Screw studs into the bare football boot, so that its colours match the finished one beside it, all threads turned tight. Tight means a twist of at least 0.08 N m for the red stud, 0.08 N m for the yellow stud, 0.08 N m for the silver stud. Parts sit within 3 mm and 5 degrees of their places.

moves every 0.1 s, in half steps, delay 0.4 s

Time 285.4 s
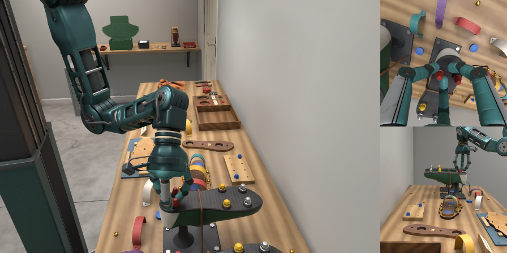C528 R487618374500600500512500599023t500483652i516509652m478512654e437583424

R497498531i493496498
R454500526
R454502511i499499500
R463508497
R487504465t500508498
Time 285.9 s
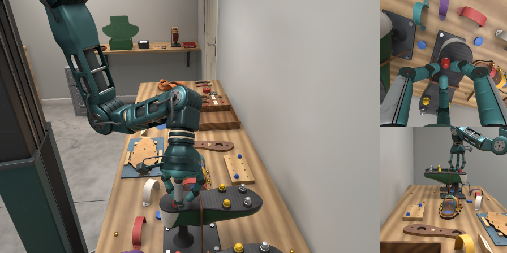C528 R493618378500600500512500599020t500482652i516510653m485509652e440583424

R503500444
R522498468t500501500
R534502506t500499500m508496497
R540502525
R536500530m501499499
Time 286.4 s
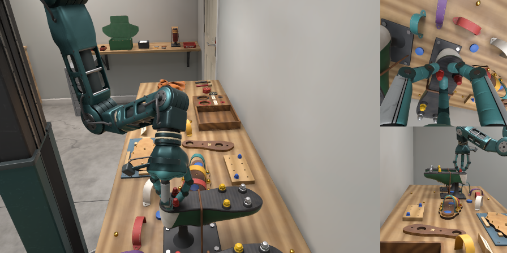C528 R487618374500600500512500599023t500483652i515509653m478513655e437583424

R495498530i494497497
R454498526i495497497m499500500
R454500511i499499499
R465508498
R489504466t500507498i501500501
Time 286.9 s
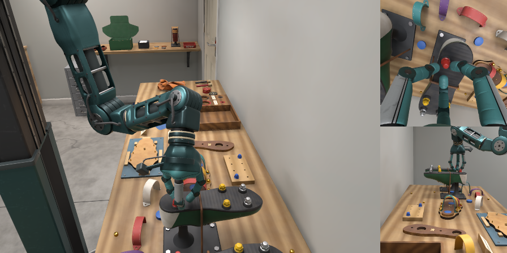C528 R494618377500600500512500599020t500482652i518510653m485509652e441582423

R503500444t500505499
R522498468t500501500
R534502506t500499500m507496498
R540502525
R535500532
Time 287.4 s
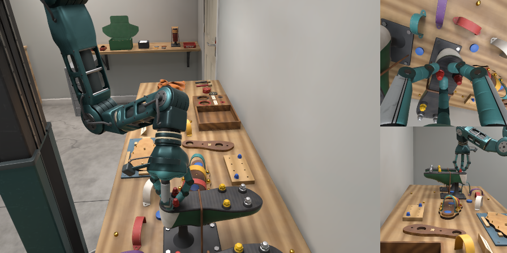C528 R486618375500600501512499599023t500482652i516509652m479512654e435583425

R495498530i494496497m500500501
R454498526i494497498m499500500
R454500511i498499499
R465506498t500505499
R488504470t500507498i501501500
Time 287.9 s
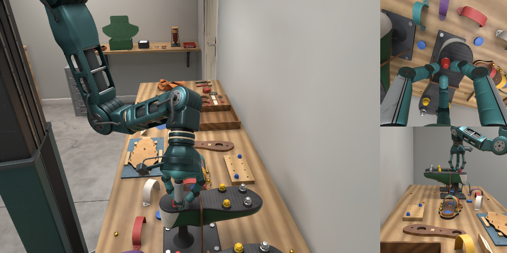C528 R493618378500600500512500599020t500482652i517510653m485509652e439583424

R504502453t500505498
R517500476t500501500
R520504509499494502500m507496498
R513504517500456500500t500499501m505497499
R501502509500416500500t500499500m502499499
